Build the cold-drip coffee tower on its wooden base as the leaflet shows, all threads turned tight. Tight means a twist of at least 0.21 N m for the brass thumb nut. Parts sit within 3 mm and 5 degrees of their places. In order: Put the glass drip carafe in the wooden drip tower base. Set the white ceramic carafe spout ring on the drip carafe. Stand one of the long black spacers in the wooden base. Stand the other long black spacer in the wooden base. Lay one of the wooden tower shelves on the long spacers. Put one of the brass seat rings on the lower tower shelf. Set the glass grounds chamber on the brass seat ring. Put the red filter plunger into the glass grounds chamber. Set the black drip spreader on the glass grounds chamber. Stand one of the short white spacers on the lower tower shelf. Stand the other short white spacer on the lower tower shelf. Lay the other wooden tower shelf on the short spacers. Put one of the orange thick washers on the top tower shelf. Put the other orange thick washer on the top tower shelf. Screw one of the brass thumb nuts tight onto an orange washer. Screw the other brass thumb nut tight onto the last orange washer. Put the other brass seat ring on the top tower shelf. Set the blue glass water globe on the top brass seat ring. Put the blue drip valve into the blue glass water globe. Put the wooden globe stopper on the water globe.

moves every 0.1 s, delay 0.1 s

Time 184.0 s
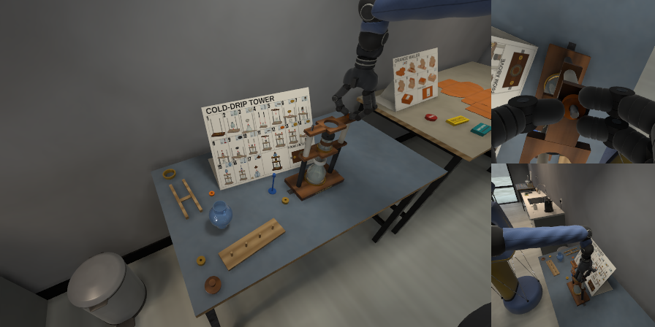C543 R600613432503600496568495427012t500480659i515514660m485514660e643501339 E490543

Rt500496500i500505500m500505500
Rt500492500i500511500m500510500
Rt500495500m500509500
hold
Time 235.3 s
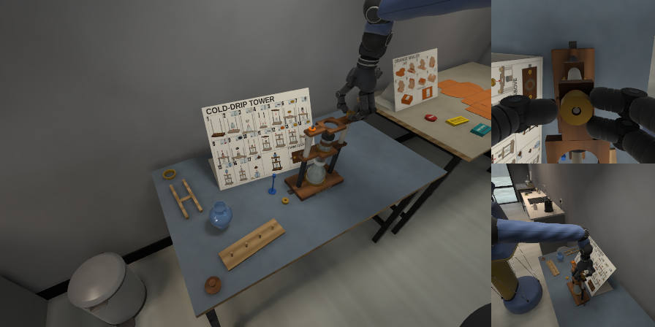C543 R599612432500600500554500416027t500474658i515524660m485524659e641492335 E490543

R498498498500453500500e499504503
R499498498500453500500e499504503
R499498498500454500500e499503503
R499498498500454500500e499503503
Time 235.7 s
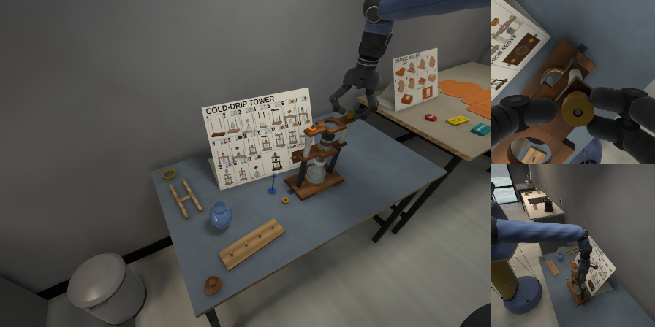C543 R599612432500600500596500472028t500474659i515524660m485524660e641492335 E490543

R499499498500453500500e499503503
R499498498500453500500e500504503
R499498498500456501500
R499499498500473500500e499503503
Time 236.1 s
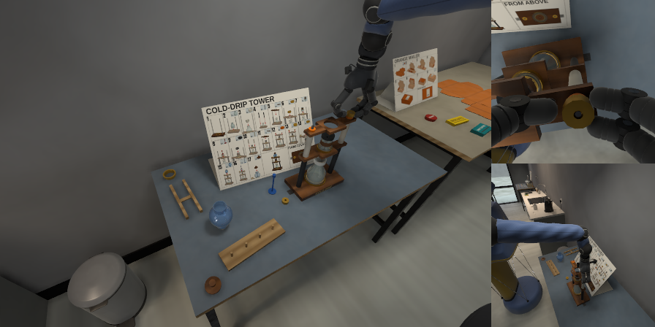C543 R598613431500600500592500540027t500474659i515524660m485524660e641492335 E490543

R499498499500491500500
hold
R499498499500500500500
Rt500504500i500496500m500496500
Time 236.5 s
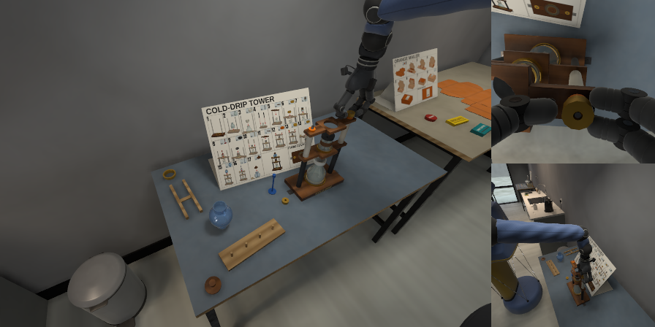C543 R598613432500600500588500547027t500474659i515524660m485525660e641492335 E490543

R499498499500504500500t500505500i500495500m500499500e501507503
R499498499500508500500t500501500i500501500e504512504
R499499498500511500500t500502498i500499499m500497498e507516504
R499498498500516500500t500506496i500496497m500493496
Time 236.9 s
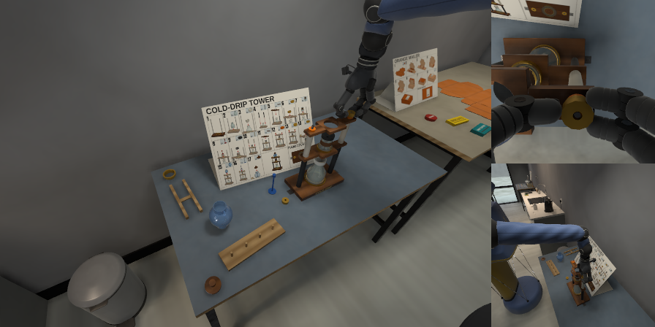C543 R598612432500600500592500538023t500477658i515522660m485524660e643496335 E490543

R499499499500530499500t500512493i500490495m500488494
R498498499500542499500t500510495m500490496
R498497499500548500500t500507497i500493497m500492497
R499497499500549500500t500507497i500492497m500491497
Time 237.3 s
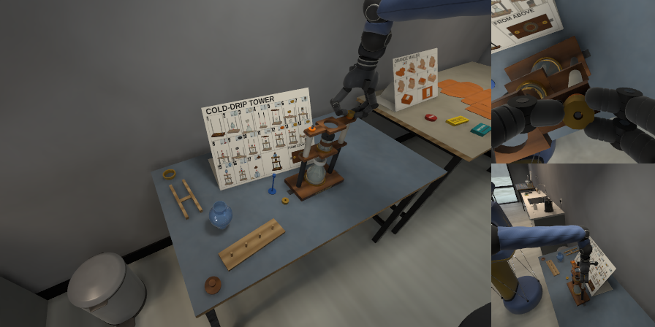C543 R598613432500600500598500482017t500481656i515520658m485521659e646501336 E490543

R499498498500548499500t500508497e503511503
R498498498500546499500
R498498498500544499500t500506497i500494498m500493497e500506503
R498498497501545499500t500505498m500494498e500504502
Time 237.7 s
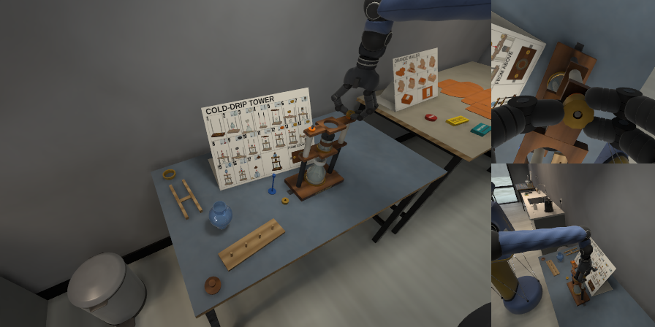C543 R599613432500600499564500423017t500481657i515520659m485520659e647504337 E490543

R498498497501547499500i500495498
R498498497500549500500t500505498m500495498
R497498497500549500500t500505498i500496498e502511504
R497498497500549499500t500504498i500497499m500497499
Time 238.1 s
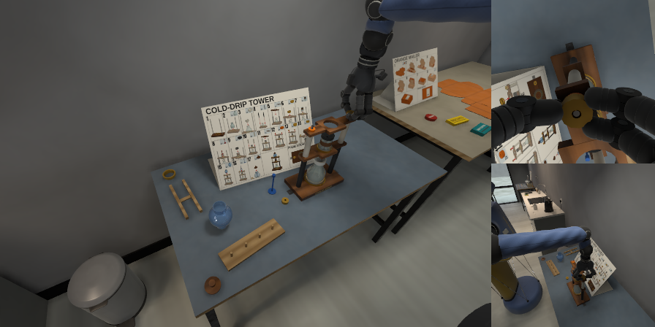C543 R599612432499600500496500400017t500480657i515519659m485520659e648507337 E490543

R497498497500549499500e501510504
R497499497500549499500
R496498497500548499500m500498499e501509503
R496499498500547500500i500498499e500508503
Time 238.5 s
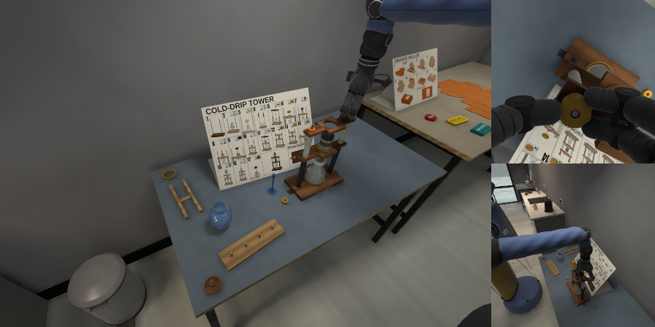C543 R599613432500600500430500429018t500478657i515518659m485519659e650511337 E490543

R496499498500547500500t500505498e500507503
R496499498500547499500
R496499498500547499500
R496499498500547499500m500499500
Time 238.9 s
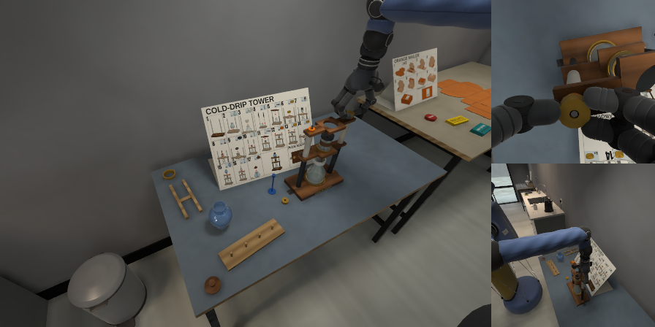C543 R600613432500600500400500493018t500478657i515518659m485519659e651514337 E490543

R496499498500547499500t500506498e500508503
R496499498500547499500e499503502
R496499498500547500500e499502502
R496499498500546500500e499502502
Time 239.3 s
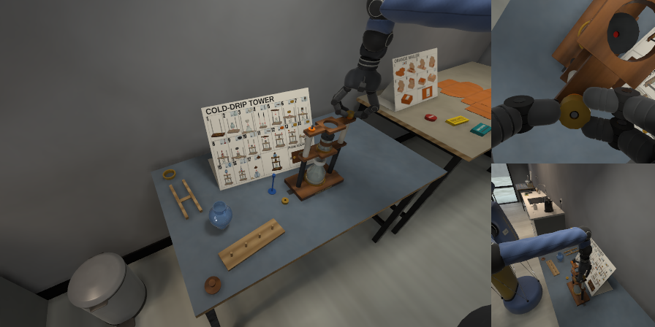C543 R599613431500600500420500560018t500478657i515518659m485519659e652515338 E490543

R496499499501546499500e498501502
R496499499501547499500e498501502
R496499499500547500500i500499500e498503503
R496499499500547500500e498503503
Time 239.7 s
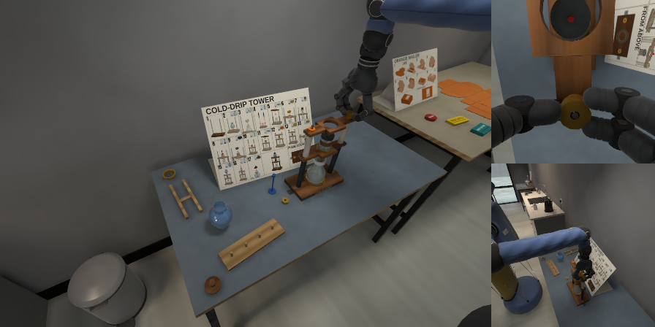C543 R599613431500600500478500598018t500478657i515518659m485520659e652515338 E490543

R496499499500547499500e498502503
R496499499500547499500e498502503
R496499500500542500500e498502503
R497499499500525500500
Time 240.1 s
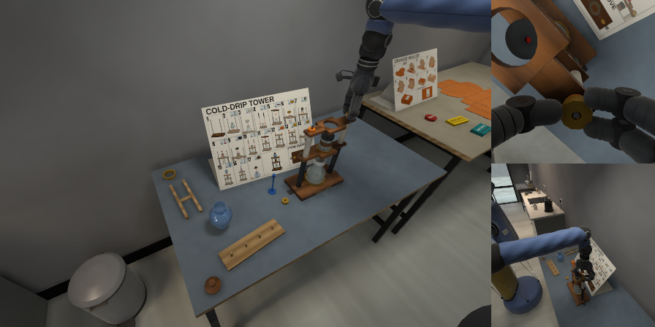C543 R599613431500600500545500589018t500479657i515519659m485521660e652516338 E490543

hold
hold
R499498499500500500500
hold
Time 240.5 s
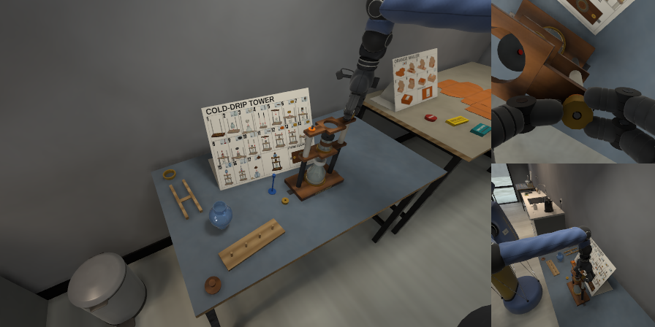C543 R599613431500600500552500585018t500480657i515519659m485521660e652516338 E490543

hold
hold
hold
R499498499500500500500
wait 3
R498499499500497500500t500502499i500499499m500498499
R498499499500494499500t500501500i500499500m500499500e495494502
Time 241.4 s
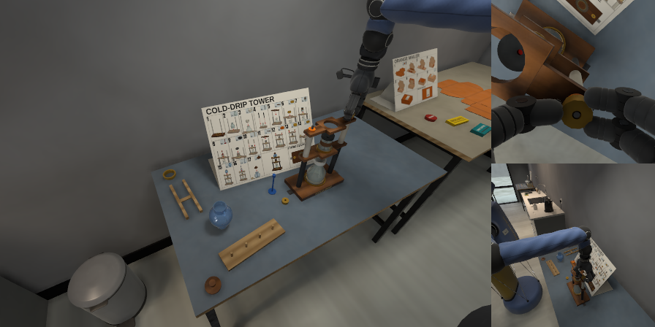C543 R599613431500600500552500585018t500480657i515519659m485521660e652516338 E490543

R498499499500489499500t500499500i500501500m500501500e493487501
R498499499500482500500t500497500i500503500m500503500
R498499499500469500500t500496500i500504500m500504500e497495501
R499499499500458500500
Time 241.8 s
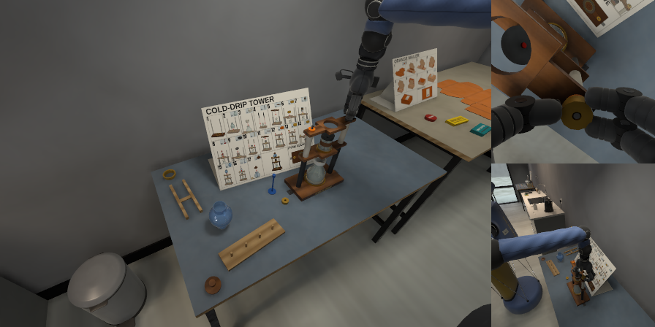C543 R599613431500600500532500595022t500478658i515521659m485523660e650511337 E490543

R500498499500454500500e496494501
R500498498500453501500i500501500
R500497498500453501500i500501500m500499500e496494501
R500498499500453500500
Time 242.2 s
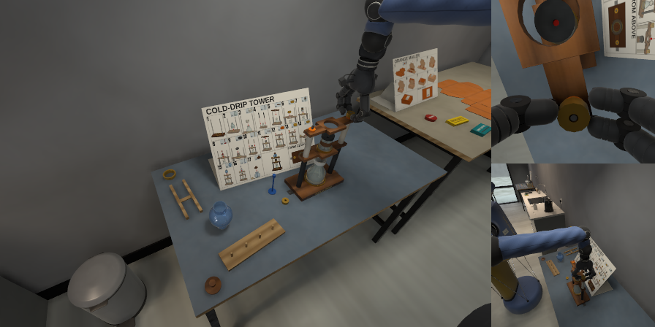C543 R599613431500600500463500593027t500475658i515523660m485525660e650508336 E490543

R500498499500454500500
R500498499500455500500e495493501
R500498500500456500500
R499498500500455500500
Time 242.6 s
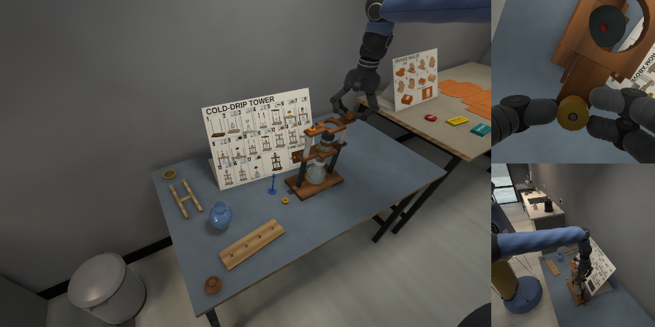C543 R599613431500600500412500548027t500474658i515524660m485524660e648504336 E490543

R499498500500453500500t500500501
R499498500500452500500
R498498499500451500500
R498498499500451500500
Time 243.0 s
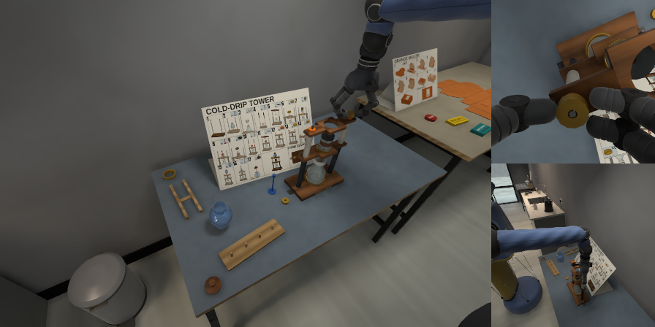C543 R599613432500600500402500479028t500474659i515524660m485524660e646502336 E490543

R499498499500451500500t500501499e493492502
R499498499500451500500
R498498499500451500500e492490501
R498498499500451501500
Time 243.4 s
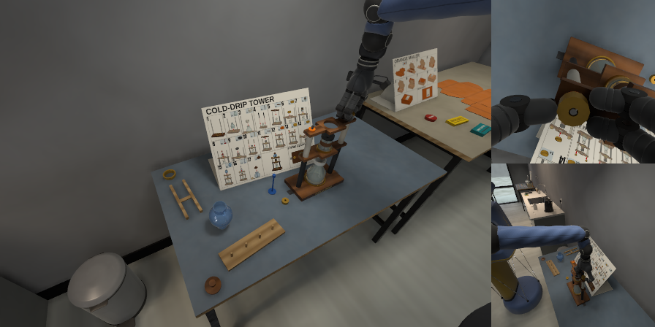C543 R599613432500600500443500418027t500474658i515524660m485524660e644497336 E490543

R498497499500452500500e491490501
R499498499500453500500
R499499498500453500500e496497502
R499498499500453500500t500499500e500502502
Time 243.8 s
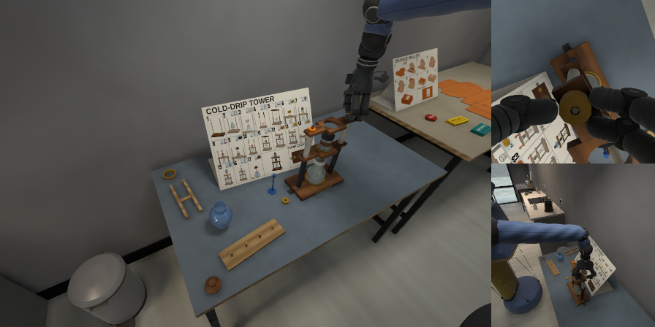C543 R599613432500600499512499401027t500475658i515524660m485524660e641492336 E490543

R499498499500453501500
R498498498500453501500e499503502
R498498498501453500500e501505502
R499498498500453500500m500501500e500505503
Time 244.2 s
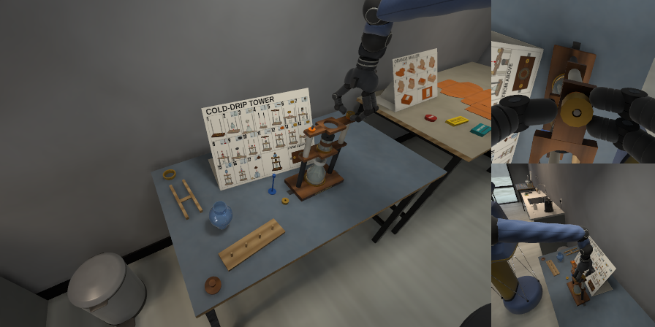C543 R599613432500600500574500433028t500474658i515524660m485524660e641493335 E490543

R499498498500453500500e499503503
R498498498500453500500e499503503
R499498498500453500500e499503503
R499498498500461500500
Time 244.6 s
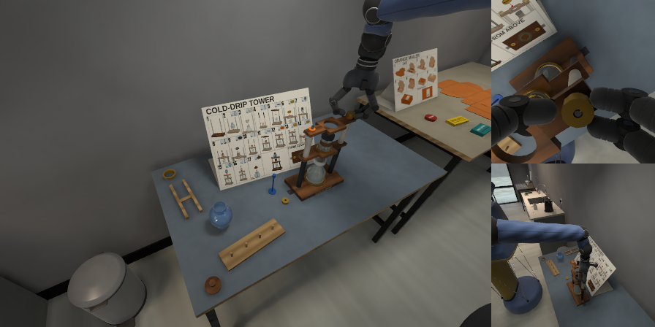C543 R598613432500600500600500498028t500474658i515524660m485525660e641493335 E490543

R499498498500479500500
hold
R499499499
hold
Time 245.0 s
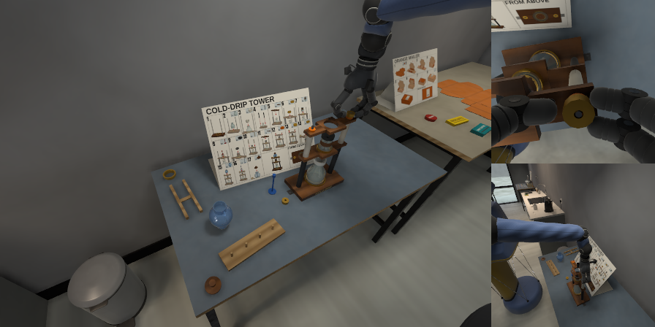C543 R598613432500600500597500526028t500474658i515524660m485525660e641492335 E490543

hold
R499498499500503500500t500503500i500498500m500498500e505511503
R499498499500507500500t500505500i500495500m500495500e507515503
R500498498500512500500
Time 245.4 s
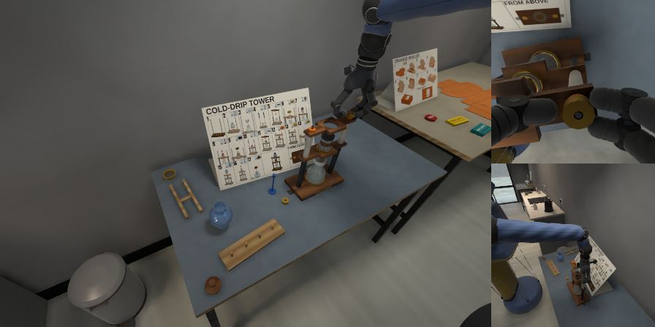C543 R599613432500600500597500522026t500475658i515524660m485524660e643495336 E490543

R499498499500517500500t500503500i500501500m500501500
R499498499500530500500t500503501i500502500
R498499499500543500500t500503498i500495498m500495498
R499499498500548500500t500509494i500488495m500487495e504513504
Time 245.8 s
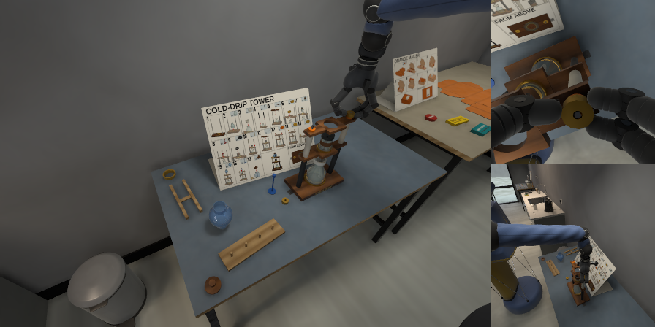C543 R599613432500600500599500486022t500479659i515523660m485524660e645499336 E490543

R500499499500548499500t500513491i500484493m500483493
R499498499500548499500m500487494
R498497498500548500500t500513493i500487494m500488494
R498497498500548500500i500487495m500489495e504511503
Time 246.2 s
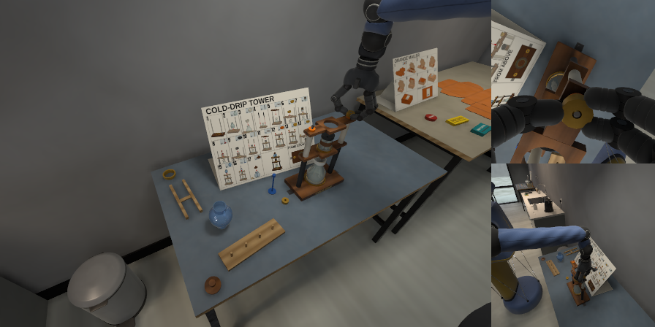C543 R599613432500600500564500423015t500481657i515519659m485519659e647503336 E490543

R498497498500548499500t500512494i500488495m500490496
R498498498501547499500t500511494
R498498497501547499500t500511494i500489495m500491496e503511502
R498498497500548500500t500510495i500490496m500492497
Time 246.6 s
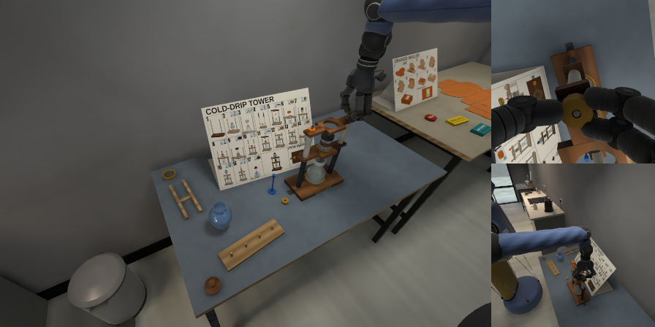C543 R599613432500600500498500400015t500480657i515518659m485518659e649507337 E490543

R497498498500548500500t500510495i500492496m500494497e501510504
R497498498500548499500t500510495
R497498497500548499500t500509496i500493497m500495498
R497498497500547500500e501509503
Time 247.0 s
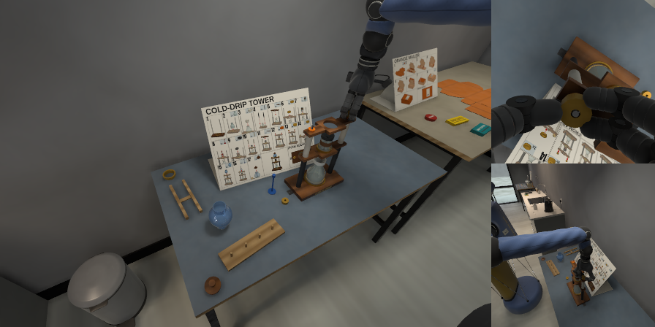C543 R599613432500600500431500427016t500479657i515518659m485517659e650511337 E490543

R497498497500545500500t500509496
R497498497500534499500e497500503
R496498498500522499500i500494497m500496498
R496498498500517499500e495494502
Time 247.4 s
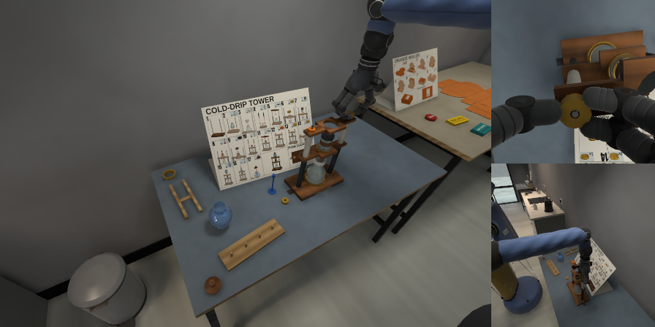C543 R600613432500600500403500477016t500479658i515518659m485517659e650511337 E490543

R497498498500516500500e495492501
R497498498500515500500
R497498498500515500500e498500502
R497498498501515500500
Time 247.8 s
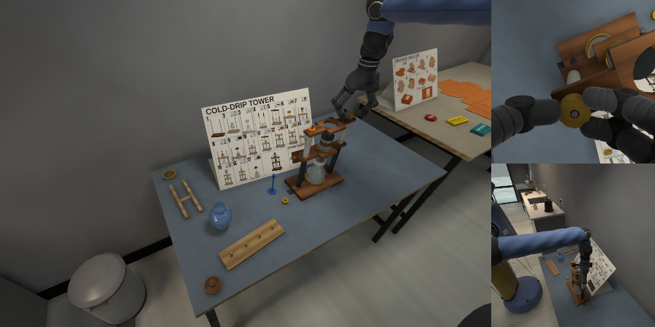C543 R600613432500600500400500502016t500479658i515517659m485517659e650509337 E490543

R496498498501515499500
R496498498500515500500
R496498498500515500500
R497498498500515500500
